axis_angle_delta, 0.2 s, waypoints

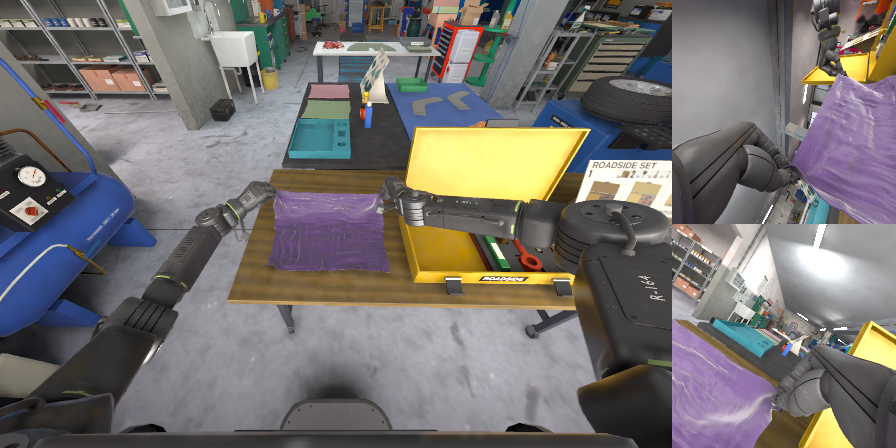R 693 -149 949, 49 20 -85, 87 -1 50, 0, tips 13 35 104, 15 42 105, 4 36 105, -11 38 102, -23 39 92. L 697 201 948, 79 -37 -49, -17 63 -76, 0, tips 12 -32 105, 14 -41 105, 5 -39 106, -10 -39 103, -23 -40 92. Base. Head 0 48. Camera 134 0 1421, 67 0 -74, 0 -100 0

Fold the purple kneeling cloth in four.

right position: 0.0 0.0 0.0; thumb: 0.2 1.9 -0.8; index: 0.2 -1.1 -0.5; middle: 0.0 -0.3 -0.2; ring: 0.0 0.1 0.0; little: 0.0 0.0 0.0
left position: 0.1 0.0 0.0; thumb: 0.2 -2.2 -0.9; index: 0.2 1.1 -0.4; middle: -0.1 0.6 -0.3; ring: 0.0 0.0 0.0; little: 0.0 0.0 0.0
